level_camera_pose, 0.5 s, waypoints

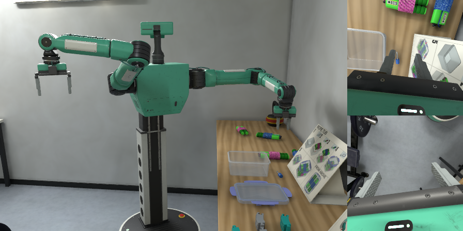R -516 177 1232, 0 100 0, 92 0 39, 110. L 604 442 1547, 4 98 18, 98 0 -21, 42. Base. Camera 692, 0 23 97, 100 2 0
R371544558500600500592500539110 L651610637504598518598500479042 B500500500

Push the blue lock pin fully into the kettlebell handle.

L643638612501590543600500498042
